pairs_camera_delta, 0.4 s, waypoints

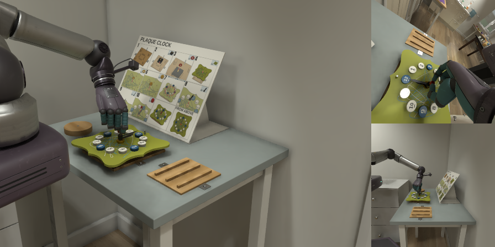R -190 27 1123, -2 93 38, 49 34 -80, 2, tips 17 34 106, 19 57 108, 7 45 62, -10 43 56, -22 42 50. Base. Camera 507, 2 -93 -37

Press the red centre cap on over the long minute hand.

position x=+0 y=+6 z=+2 rotation rx=+0.2 ry=+0.0 rz=+0.0 grip=-2 thumb thumb_x=+1 thumb_y=+9 thumb_z=-5 index index_x=+2 index_y=-11 index_z=-6 middle middle_x=+0 middle_y=-1 middle_z=+1 ring ring_x=+0 ring_y=+0 ring_z=+0 little little_x=+1 little_y=+0 little_z=+0 | base forward=+0 left=+0 turn_left=+0.0
